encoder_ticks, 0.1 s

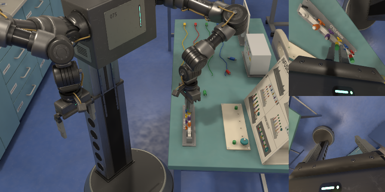R joints -19 123 17 139 -62 16 153, 334 -425 342, 0 0 -100, 0 -100 0, 110. L joints 84 13 -120 117 -64 -19 -97, 371 123 85, 0 0 -100, -95 32 0, 14. Torso joints 892. Camera 1141 -854 1138, -58 53 -62, 71 70 -6
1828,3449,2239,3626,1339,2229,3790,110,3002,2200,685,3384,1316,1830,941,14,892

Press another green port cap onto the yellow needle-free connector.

1828,3449,2238,3626,1339,2228,3791,110,3003,2200,685,3385,1315,1831,942,26,893
